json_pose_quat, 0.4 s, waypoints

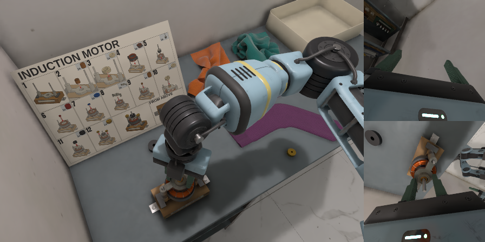R 434 -364 949, 3 14 -99, -98 21 0, 39. L 172 197 651, 63 -16 -76, 18 98 -6, 110. Base. Camera 400 -170 1507, 8 -54 -84, -99 -15 0
{"right": {"position": [0.434, -0.364, 0.949], "rotation": [0.057, -0.625, 0.777, 0.046], "gripper": 0.039}, "left": {"position": [0.172, 0.197, 0.651], "rotation": [0.340, 0.075, 0.936, -0.057], "gripper": 0.110}, "base": [0.000, 0.000, 0.000]}

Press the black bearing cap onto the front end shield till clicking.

{"right": {"position": [0.433, -0.401, 0.986], "rotation": [0.044, -0.626, 0.778, 0.033], "gripper": 0.059}}
